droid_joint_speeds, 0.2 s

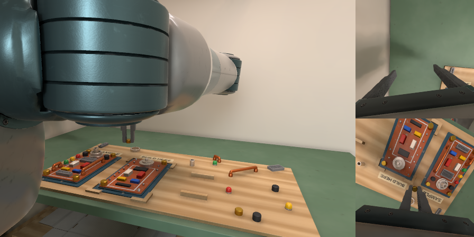R joints 88 20 -86 90 -93 94 -119, 640 -54 84, 0 0 -100, -14 99 0, 17. L joints 93 23 -89 47 -90 93 -152, 804 276 112, 0 0 -100, 8 -100 0, 128. Torso joints 662. Base. Camera -135 -332 328, 97 13 -20, 14 -99 3

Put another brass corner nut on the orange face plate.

[-0.04, 0.28, -0.02, 0.40, 0.00, -0.04, -1.59, 1.00, 0.00, 0.00, 0.00, -0.01, 0.00, 0.00, 0.00, 0.00, 0.000, 0.000, 0.000, 0.00]
